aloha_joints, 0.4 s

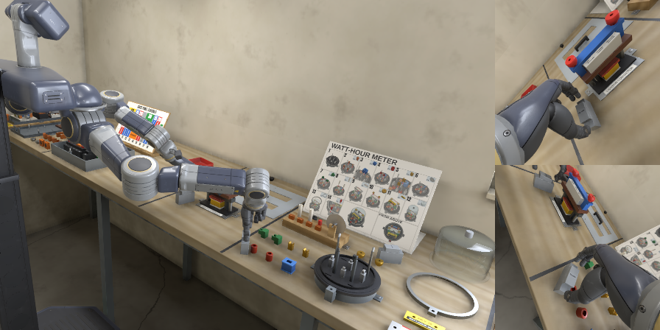R joints 89 77 -79 42 110 -85 -87, 363 -637 67, 0 0 -100, 81 59 -1, 65, tips 15 6 125, 24 87 126, 6 85 125, -10 40 66, -21 39 60. L joints -32 86 -101 56 55 -73 86, 445 -266 68, 0 0 -100, -98 20 0, 63, tips 15 -6 124, 24 -84 125, 6 -86 125, -10 -40 66, -21 -39 60. Torso joints 584. Base. Camera -463 -1237 658, 75 56 -34, 62 -78 9
[-0.554, 1.499, -1.761, 0.979, 0.959, -1.268, 1.501, 0.66, 0.015, -0.006, 0.124, 0.024, -0.084, 0.125, 0.006, -0.086, 0.125, -0.010, -0.040, 0.066, -0.021, -0.039, 0.060, 1.560, 1.345, -1.374, 0.738, 1.913, -1.476, -1.513, 0.68, 0.015, 0.006, 0.125, 0.024, 0.087, 0.126, 0.006, 0.085, 0.125, -0.010, 0.040, 0.066, -0.021, 0.039, 0.060, 0.584, 0.000, 0.000, 0.000]

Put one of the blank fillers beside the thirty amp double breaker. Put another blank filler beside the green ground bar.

[-0.556, 1.474, -1.768, 0.970, 0.939, -1.251, 1.512, 0.52, 0.015, -0.013, 0.124, 0.024, -0.076, 0.125, 0.006, -0.078, 0.125, -0.010, -0.040, 0.066, -0.021, -0.039, 0.059, 1.556, 1.323, -1.374, 0.725, 1.901, -1.463, -1.531, 0.55, 0.015, 0.013, 0.125, 0.024, 0.081, 0.126, 0.006, 0.077, 0.125, -0.010, 0.040, 0.065, -0.021, 0.039, 0.060, 0.584, 0.000, 0.000, 0.000]
